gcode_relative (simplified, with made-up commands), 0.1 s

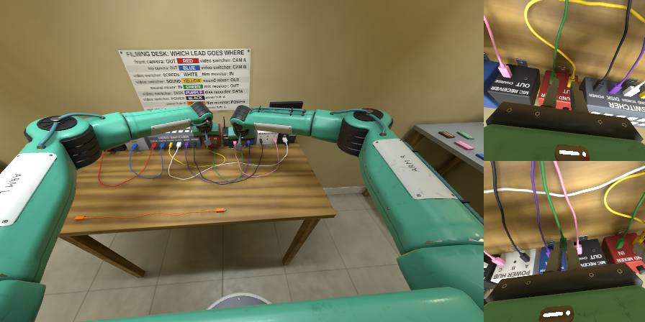R 774 -46 76, 42 0 -91, 0 100 0, 11. L 808 109 80, 43 0 -90, 0 100 0, 22. Base. Head -4 43. Camera 140 -7 560, 73 -5 -69, -7 -100 0

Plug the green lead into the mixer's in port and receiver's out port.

T1 G91 G1 X1.2 Y19.1 Z-1.4 A0.0 B0.0 C0.0 S0.0
T2 G91 G1 X-8.5 Y19.7 Z0.4
